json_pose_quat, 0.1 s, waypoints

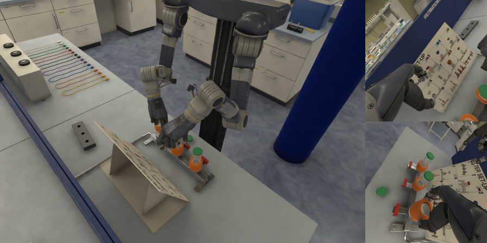R 391 33 167, -5 -14 -99, 34 93 -15, 51, tips 14 14 124, 23 80 125, 6 80 126, -10 43 56, -22 42 51. L 501 239 282, 0 0 -100, -90 44 0, 56, tips 15 -11 124, 24 -82 126, 6 -82 125, -10 -40 66, -22 -39 59. Base. Camera 874 627 895, -53 -50 -68, -71 70 4
{"right": {"position": [0.391, 0.033, 0.167], "rotation": [0.013, -0.173, -0.982, 0.074], "gripper": 0.051, "thumb": [0.014, 0.014, 0.124], "index": [0.023, 0.080, 0.125], "middle": [0.006, 0.080, 0.126], "ring": [-0.010, 0.043, 0.056], "little": [-0.022, 0.042, 0.051]}, "left": {"position": [0.501, 0.239, 0.282], "rotation": [0.000, 0.531, -0.847, -0.002], "gripper": 0.056, "thumb": [0.015, -0.011, 0.124], "index": [0.024, -0.082, 0.126], "middle": [0.006, -0.082, 0.125], "ring": [-0.010, -0.040, 0.066], "little": [-0.022, -0.039, 0.059]}, "base": [0.000, 0.000, 0.000]}

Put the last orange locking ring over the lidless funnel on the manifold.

{"right": {"position": [0.391, 0.027, 0.165], "rotation": [0.013, -0.173, -0.982, 0.072], "gripper": 0.037, "thumb": [0.017, 0.029, 0.123], "index": [0.023, 0.073, 0.124], "middle": [0.007, 0.074, 0.125], "little": [-0.022, 0.042, 0.050]}, "left": {"rotation": [0.001, 0.529, -0.848, -0.002], "ring": [-0.010, -0.040, 0.065], "little": [-0.021, -0.040, 0.059]}}
